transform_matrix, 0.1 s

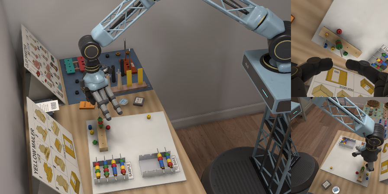R 857 -16 167, -2 13 -99, -55 82 11, 26, tips 0 -26 158, 30 123 159, 0 23 160, -30 125 157. Camera 841 1237 1228, -12 -76 -63, -99 16 0
matrix: -0.832 -0.554 -0.016 0.857 -0.552 0.824 0.127 -0.016 -0.057 0.114 -0.992 0.167; gripper: 0.026; thumb: 0.000 -0.026 0.158; index: 0.030 0.123 0.159; middle: 0.000 0.023 0.160; ring: -0.030 0.125 0.157

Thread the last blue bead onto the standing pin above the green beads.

matrix: -0.913 -0.407 -0.025 0.875 -0.406 0.904 0.135 -0.025 -0.032 0.133 -0.991 0.161; gripper: 0.025; thumb: 0.000 -0.027 0.158; index: 0.030 0.125 0.156; ring: -0.030 0.124 0.157
